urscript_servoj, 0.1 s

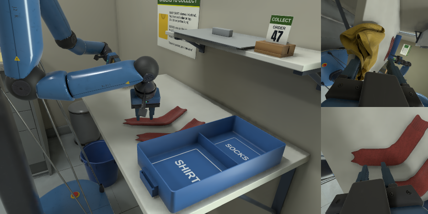R joints 17 -15 115 25 -98 -84, 362 -200 871, 14 40 -90, 95 -32 0, 37. L joints 43 18 60 54 -111 -26, 450 331 875, 18 -87 -46, 10 -45 89, 74. Torso joints 748. Base. Camera 73 -860 1257, 43 79 -44, 88 -47 1
servoj([0.2885, -0.2611, 2.0120, 0.4441, -1.7130, -1.4586]) # right
rq_move(155) # right
servoj([0.7538, 0.3204, 1.0430, 0.9455, -1.9405, -0.4610]) # left
rq_move(55) # left
set_torso([0.748])
set_base([0.000, 0.000, 0.0000])

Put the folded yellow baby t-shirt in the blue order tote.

servoj([0.7607, 0.3336, 1.0035, 0.9387, -1.9305, -0.4902]) # left
rq_move(61) # left
set_base([0.000, 0.000, -0.0002])
